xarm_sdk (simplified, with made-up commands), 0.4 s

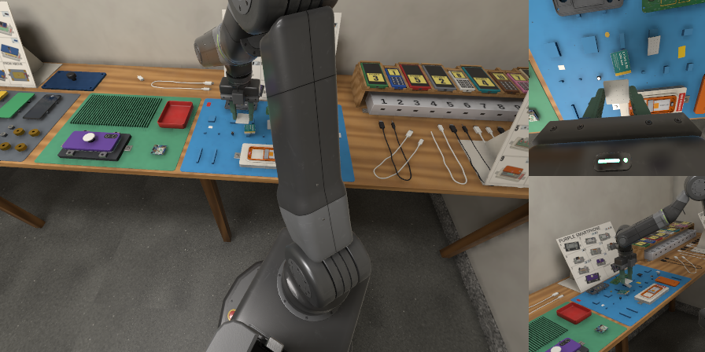R 380 395 95, 1 0 -100, 40 -92 0, 42. Base. Camera -106 38 597, 51 29 -81, 50 -87 0
arm.set_servo_cartesian([380.2, 394.6, 95.0, -180.0, -0.4, 23.7])
arm.set_gripper_position(323)
base.move(0.0, 0.0, 0.0)

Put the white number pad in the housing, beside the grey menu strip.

arm.set_servo_cartesian([334.0, 324.9, 68.6, -180.0, -0.2, 24.9])
arm.set_gripper_position(316)
base.move(0.0, 0.1, 0.0)
